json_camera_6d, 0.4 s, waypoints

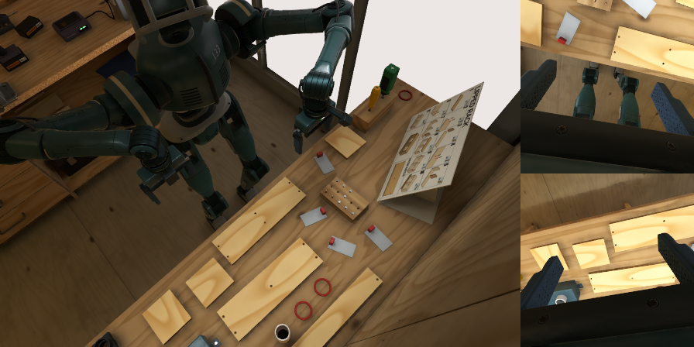R -234 33 928, 8 48 87, 73 -63 28, 110. L 152 -105 984, 8 48 87, -72 63 -28, 110. Base. Camera 1147, -8 -48 -87
{"right": {"position": [-0.234, 0.033, 0.928], "rotation": [-0.684, -0.609, 0.402, 0.725, -0.628, 0.281], "gripper": 0.110}, "left": {"position": [0.152, -0.105, 0.984], "rotation": [0.685, 0.609, -0.400, -0.724, 0.629, -0.282], "gripper": 0.110}, "base": [0.000, 0.000, 0.000]}

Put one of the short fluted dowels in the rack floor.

{"right": {"position": [-0.234, 0.033, 0.928], "rotation": [-0.684, -0.609, 0.402, 0.725, -0.628, 0.281], "gripper": 0.110}, "left": {"position": [0.155, -0.100, 0.991], "rotation": [0.704, 0.592, -0.393, -0.706, 0.645, -0.293], "gripper": 0.070}, "base": [0.000, 0.000, 0.001]}
